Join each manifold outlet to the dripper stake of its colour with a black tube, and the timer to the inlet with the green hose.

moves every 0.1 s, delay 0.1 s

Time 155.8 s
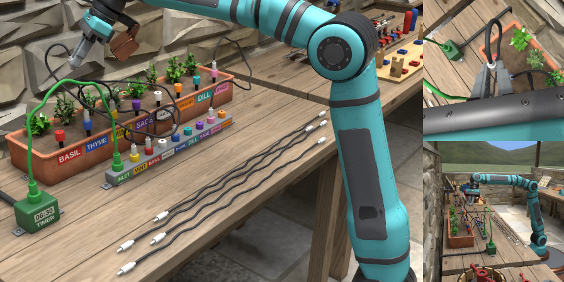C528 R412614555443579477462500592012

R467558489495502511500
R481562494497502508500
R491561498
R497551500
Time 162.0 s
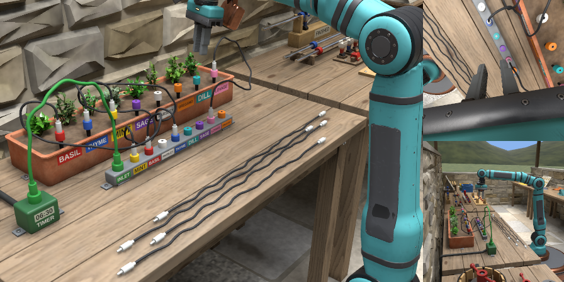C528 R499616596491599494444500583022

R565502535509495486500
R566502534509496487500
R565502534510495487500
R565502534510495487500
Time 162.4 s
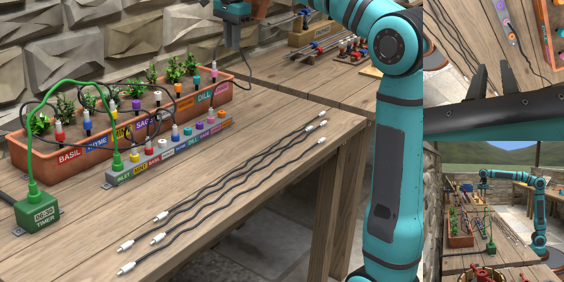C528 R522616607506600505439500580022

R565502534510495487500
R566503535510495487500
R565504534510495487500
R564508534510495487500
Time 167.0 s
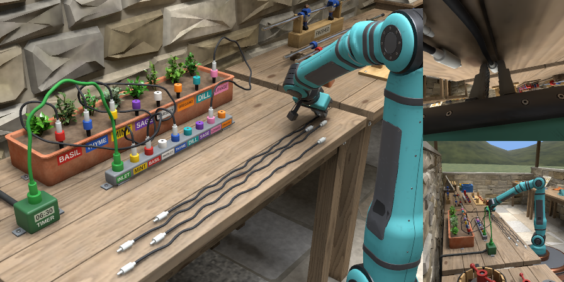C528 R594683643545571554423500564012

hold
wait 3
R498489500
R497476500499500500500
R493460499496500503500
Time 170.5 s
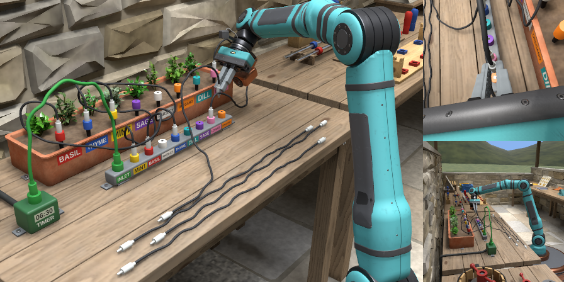C528 R508657621454571446423500564010

R499511500
hold
hold
hold
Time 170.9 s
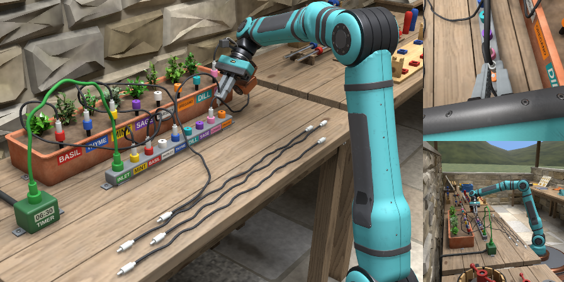C528 R508661621455571446423500564010

hold
hold
R499502500
hold
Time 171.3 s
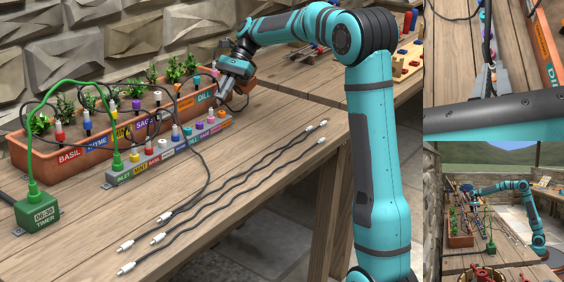C528 R508661621455571446423500564010

hold
hold
hold
hold
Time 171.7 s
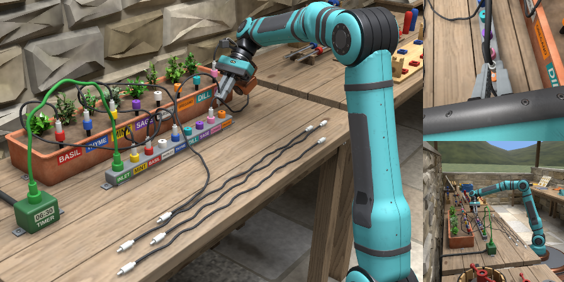C528 R508661621455571446423500564010

hold
hold
hold
R502505500499500500500
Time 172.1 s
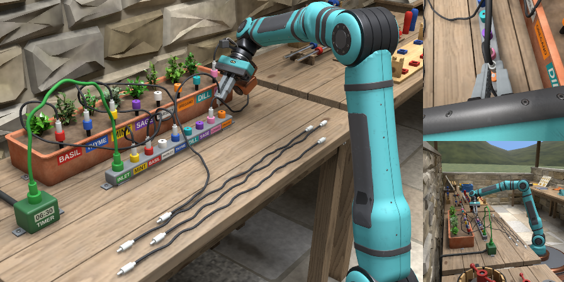C528 R508661621455571446423500564010

R506508499
R506511499499499501500
R504511499
R501510500
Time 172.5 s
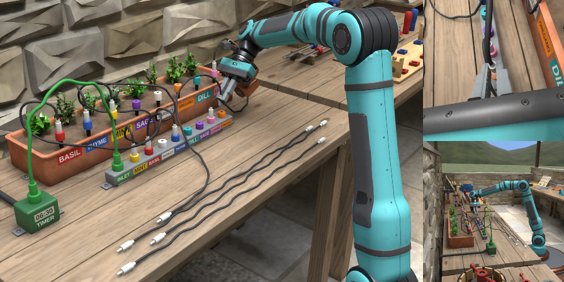C528 R510663621454570445423500564010

R500509500
R499509500
R499510499500500499500
R498513499501500499500
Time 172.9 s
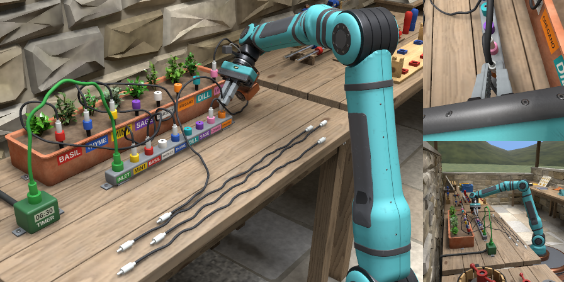C528 R510665621454570445423500564010

R497517498502500498500
R497520498503500497500
R496524497503500496500
R496526497503500496500
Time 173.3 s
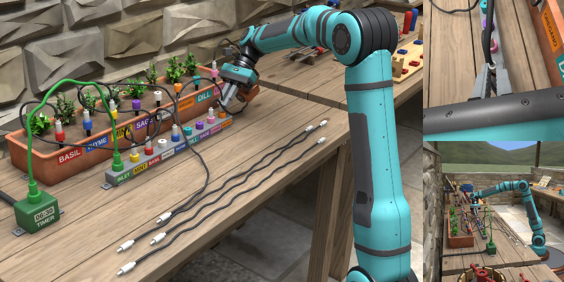C528 R510667621455571446423499564010

R496523497503500496500
hold
R496520497
R497511499500500499500
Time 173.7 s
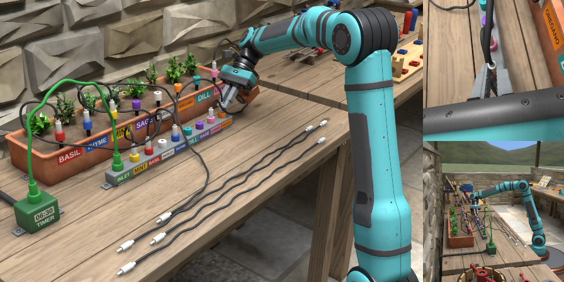C528 R510668621455571446423500564012

R499502500498500501500
R499499501
R499497501
R499497500
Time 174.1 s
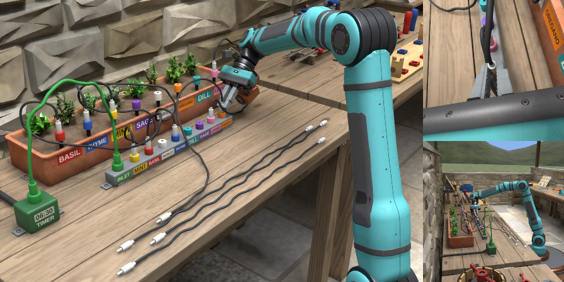C528 R510668621455570444423500563012

hold
hold
R499497500499500501510
hold
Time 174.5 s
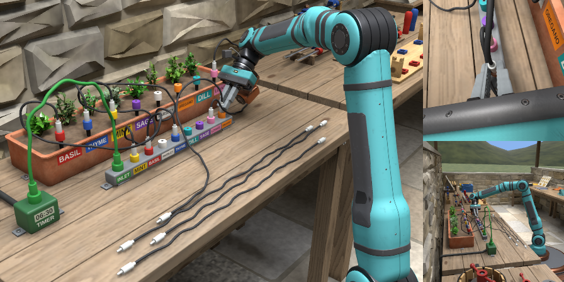C528 R510668621455570445423500564013

hold
hold
R502497504
R508488511
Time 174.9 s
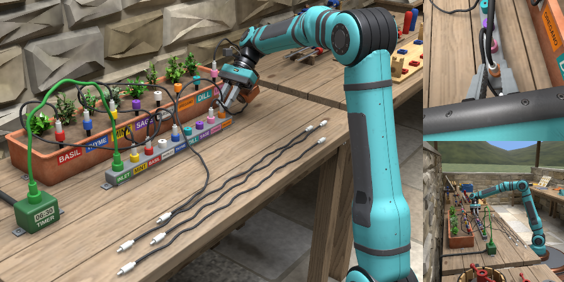C528 R511667621454569444423500564022

R516476521
R522466528501498499500
R525461532504495497500
R525461532508492494500
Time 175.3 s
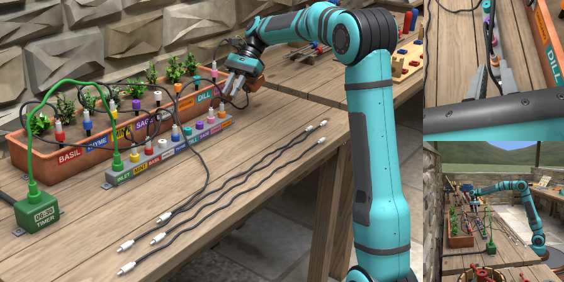C528 R518657629456570444422500562022

R522465527512489491500
R517470522515488489500
R513473516517488489500
R511475514519488489500
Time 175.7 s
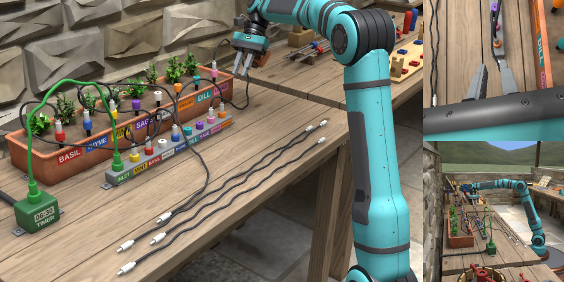C528 R525645638471583452414500552022

R508479510516490491500
hold
hold
hold
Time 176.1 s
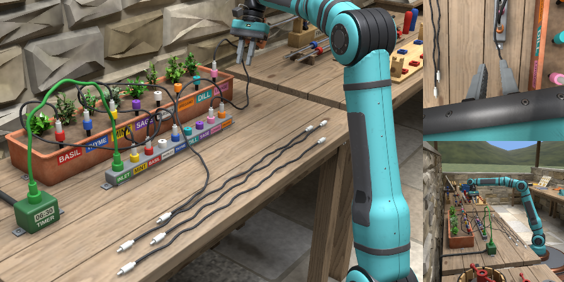C528 R527640640482591462410500544022

R499501500
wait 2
R501491503507497497497
R504482505514493494500
R505473505519490492500
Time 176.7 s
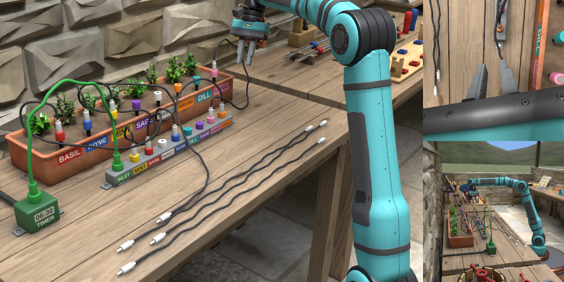C528 R527639641484592465409500542022

R505471504520489492500
R503471502520488492500
R502471500521488493500
R500472497521488494500
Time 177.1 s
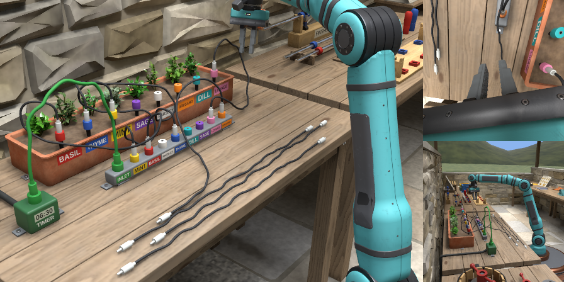C528 R530629642496599486405500530019

R499472494521489495500
R497473492521489496500
R495474490521488496500
R494475488522488497500
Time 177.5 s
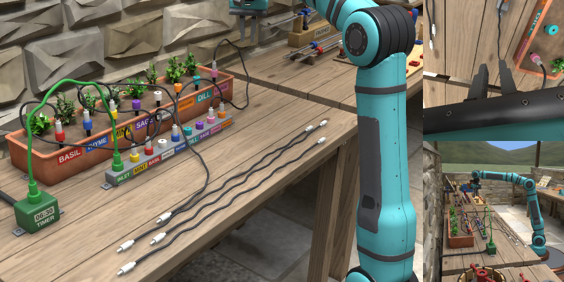C528 R530619640502599510401500517019

R493476486522488498500
R492477484522489499500
R492479482521489499500
R491482481521489500500
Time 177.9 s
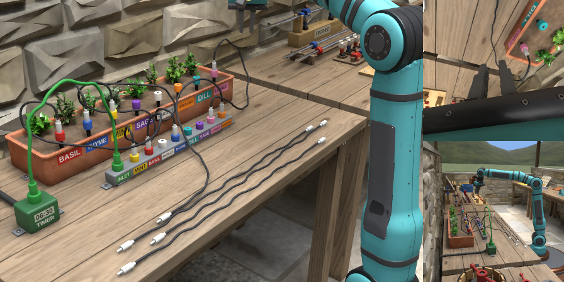C528 R528611635501593536400500503019

R491483479521488501500
R490485478522488502500
R489486476521488502500
R487488472519486503500
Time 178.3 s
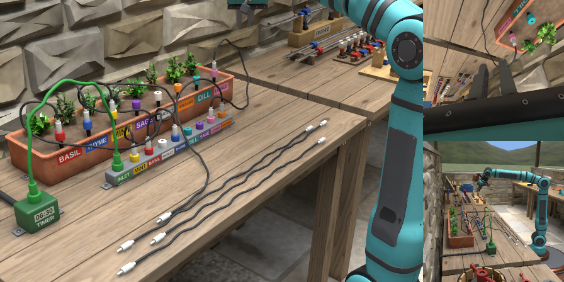C528 R525605628494582557401500489019

R485489466515484503500
R482491458509480503500
R479493451504478502500
R477496447501476501500
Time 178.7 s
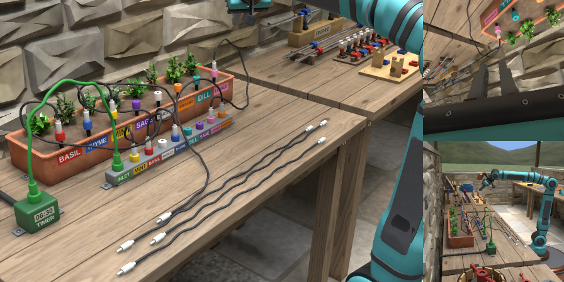C528 R520601616479571567405500470019

R476498446500476500500
R476500445499475500500
R475501445499475500500
R475501444499475500500
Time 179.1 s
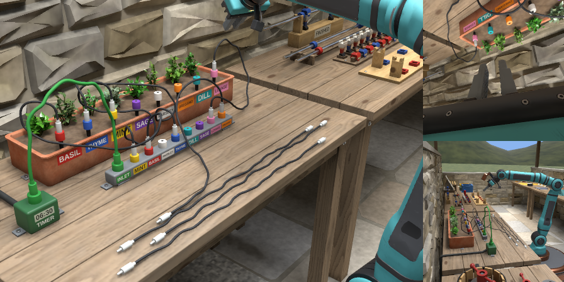C528 R512600597461570560417501445019

R475501444499475500500
R475501444499475500500
R475501444499475500500
R475501443499475500500
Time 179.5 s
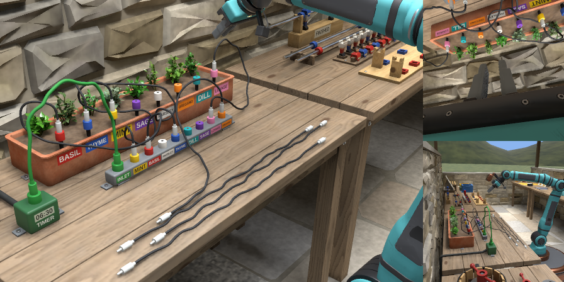C528 R504600578446570546436501423019

R475501443499475500500
R474501443498475500500
R474501443498475500500
R474502443498475500500
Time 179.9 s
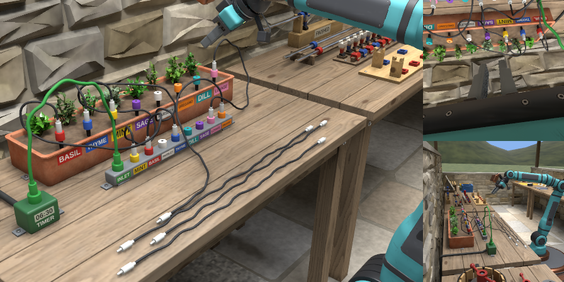C528 R496600559435570529460501408019

R475504442499475500500
R475510443499475500500
R475515444499475500500
R476523447499475500500
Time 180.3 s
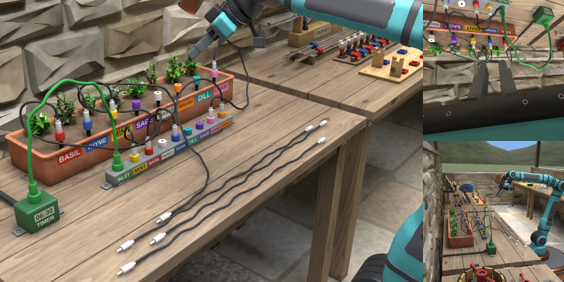C528 R488602539430571510487501401019

R477530449498474500500
R479538454498474500500
R481544458498474500500
R483550464499475500500
